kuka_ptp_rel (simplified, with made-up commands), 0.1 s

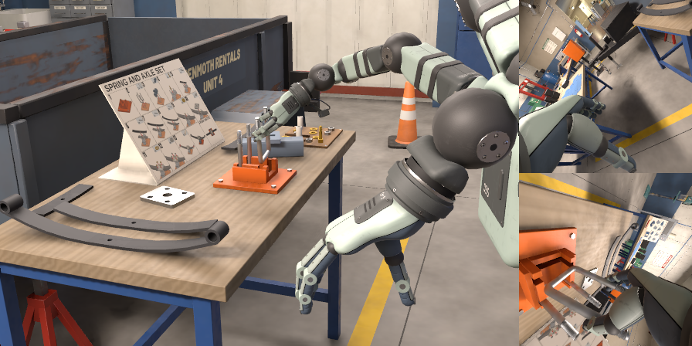R joints 128 49 -35 49 -69 -22 -104, 563 -575 949, 78 -31 -54, 25 95 -18, 64, tips 11 5 104, 20 86 105, 6 76 105, -8 37 47. L joints 154 -6 -82 116 -73 -22 -21, 370 422 1058, 0 0 -100, -100 0 0, 81, tips 13 10 103, 18 -89 104, 3 -89 105, -11 -90 102. Torso joints 634. Base. Camera 404 976 1388, 10 -94 -34, -99 -10 -3

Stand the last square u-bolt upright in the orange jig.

R: PTP_REL {A1 -0.73, A2 0.04, A3 0.37, A4 0.06, A5 0.15, A6 0.45, A7 -0.36}
R: GRIP(49.1)
